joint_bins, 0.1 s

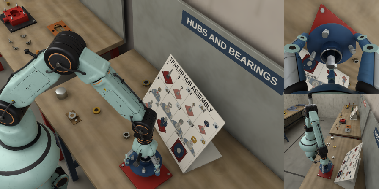R joints 49 34 106 6 37 -147, 318 -371 91, 0 -1 -100, -5 100 -1, 126, tips 0 -72 148, 61 35 148, -62 35 148. Torso joints 310. Base. Camera -95 -913 1242, 40 54 -75, 80 -60 -1

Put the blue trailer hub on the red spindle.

128 128 128 128 128 128 255 128 128 128 130 129 127 125 130 127 128 128 128 128
